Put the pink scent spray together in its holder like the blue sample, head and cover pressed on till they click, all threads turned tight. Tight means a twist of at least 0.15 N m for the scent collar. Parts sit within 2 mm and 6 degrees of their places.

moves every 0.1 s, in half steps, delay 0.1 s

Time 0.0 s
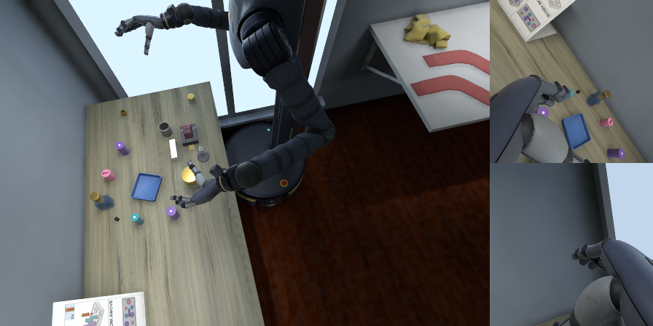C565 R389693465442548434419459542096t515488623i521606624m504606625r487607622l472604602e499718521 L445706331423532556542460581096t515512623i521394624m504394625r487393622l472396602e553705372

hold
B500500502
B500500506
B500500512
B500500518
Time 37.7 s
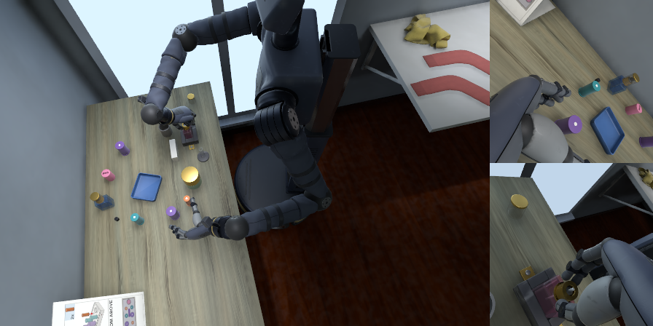C565 R429754413500600500566501575024t515527624i523566626m506567625r490540566l479540559e439689464 L438741314439532572561460569096t515512623i521394624m504394625r487393622l472396602e554740328

R500500500500466500500t500499500i500494500m500495500
R500502500500488500500i500494500m500501500
Rt500505499i500498499m500499499
R502500499t500514497i499497498m500497498r500500498l500500498
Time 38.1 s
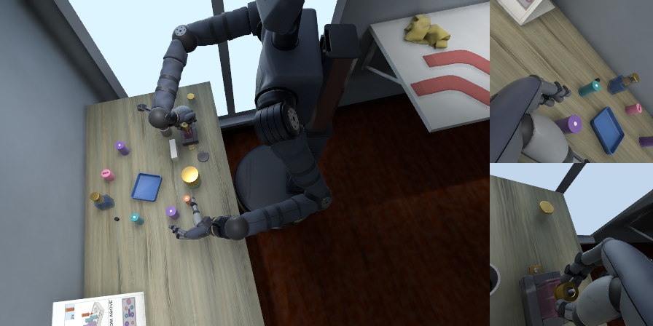C565 R428754413500600500547500588021t515526624i524560626m506564625r490540566l479540559e439688462 L438741315439532572561460569096t515512623i521394624m504394625r487393622l472396602e554740328

R502500499500506500500t500513497i499498498r500500497
R500500500500526500500t501509498r500500497l501500497
R500500500500550500500t501509498i499495499m500495499r500500497
R501500502500574500500t501510498m499493498r500500497l501501498
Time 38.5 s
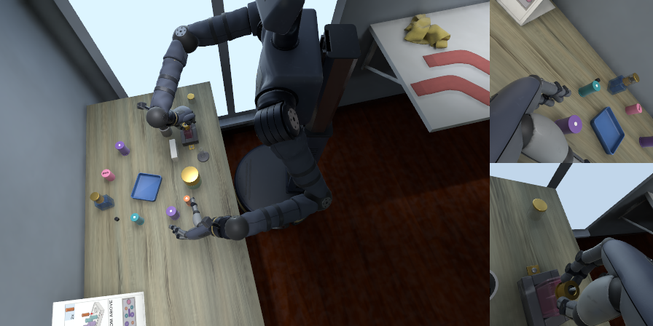C565 R429754413500600500558500581018t515530624i523562625m507564625r490540563l479540557e439689462 L438741314439532572561460569096t515512623i521394624m504394625r487393622l472396602e554740328

R501500502500592500500t501510497r500500497l500500498
R501502502500598500500r500500497l500500498e499506548
R502500499500598500500t501511497l500500498
R502500499500598500500t502513497i499494498r500501497l500501498e505506575
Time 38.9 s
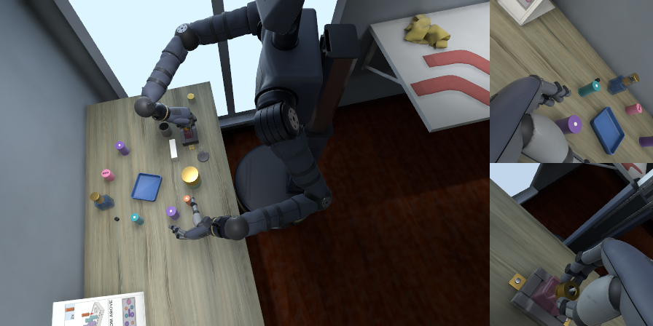C565 R429754413499600501597500526018t515530624i523561625m506563625r490540559l479540554e440693469 L438741314439532572561460569096t515512623i521394624m504394625r487393622l472396602e554740328

R500500500498598501500t502513496m500493497l500501498
R500500500498598501500t501514496
R500502500500596500500t501516495i499493497m500492496r500501499l500501499
R500500500499582498500m500492497
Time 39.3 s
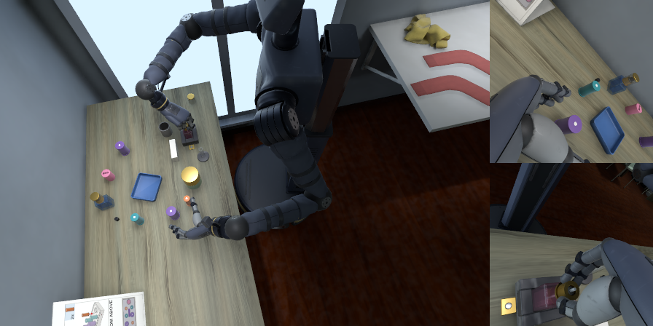C565 R429754413499600501589501454017t516530624i523561625m506563625r490541557l478541552e441696486 L438741315439532572561460569096t515512623i521394624m504394625r487393622l472396602e554740328

R500500500497564499500r500501499
R500500500500536500500t501513497i499495499m500493498r499501499
R500500500500512500500t500510497i499497499m500494498
R499500498r500501499
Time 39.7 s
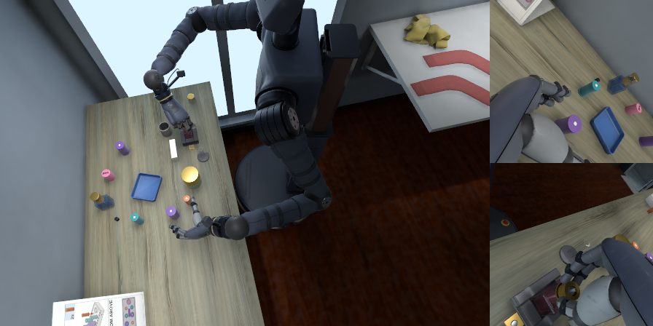C565 R429754413500600500564500423017t515530624i524560625m506564625r490542556l478542551e446698499 L438741315439532572561460569096t515512623i521394624m504394625r487393622l472396602e554740328

Ri499496499
hold
hold
Re503512498
Re513538495
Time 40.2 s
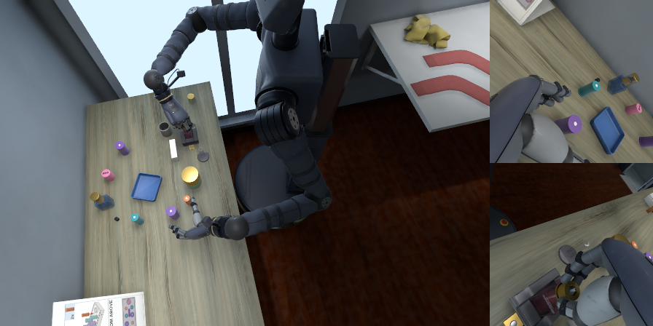C565 R429754413500600500564500423017t515530624i523561625m506564625r490543556l478542551e446698499 L438741315439532572561460569096t515512623i521394624m504394625r487393622l472396602e554740328

Re517554490
Re520556487
Re521554484
Rt501512497i499495498m500493497e521552479
